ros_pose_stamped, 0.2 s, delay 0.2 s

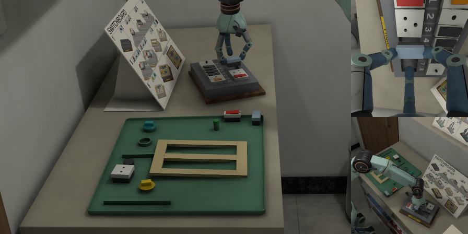R 384 -438 94, 2 -9 -100, 98 -20 4, 41, tips 0 -31 146, 29 17 146, -18 10 143. Base. Camera 293 1327 770, 15 -88 -45, -99 -12 -9
pose: {position: {x: 0.3843, y: -0.4383, z: 0.0944}, orientation: {x: 0.775, y: 0.630, z: -0.019, w: 0.040}}
gripper: {position: 0.0407}
thumb: {thumb_x: 0.0000, thumb_y: -0.0315, thumb_z: 0.1465}
index: {index_x: 0.0285, index_y: 0.0175, index_z: 0.1464}
middle: {middle_x: -0.0175, middle_y: 0.0099, middle_z: 0.1431}
base: {forward: 0.0000, left: 0.0000, turn_left: 0.000}

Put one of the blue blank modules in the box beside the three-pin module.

pose: {position: {x: 0.3824, y: -0.4367, z: 0.0786}, orientation: {x: 0.769, y: 0.640, z: 0.004, w: 0.001}}
gripper: {position: 0.0255}
thumb: {thumb_x: 0.0000, thumb_y: -0.0226, thumb_z: 0.1444}
index: {index_x: 0.0205, index_y: 0.0053, index_z: 0.1423}
middle: {middle_x: -0.0175, middle_y: 0.0098, middle_z: 0.1431}
base: {forward: 0.0001, left: -0.0001, turn_left: 0.000}
